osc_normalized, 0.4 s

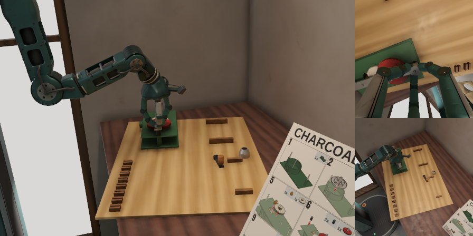R 435 19 100, 1 0 -100, -89 -46 -1, 18, tips 0 -16 152, 17 10 152, -14 8 151. Base. Camera 240 -1107 562, 21 91 -37, 97 -25 -5

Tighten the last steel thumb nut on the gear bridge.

[-0.005, 0.003, 0.006, 0.007, 0.014, 0.002, 0.76, 0.000, -0.185, 0.112, 0.220, 0.126, 0.163, -0.194, 0.106, 0.147, 0.000, 0.000, 0.000]
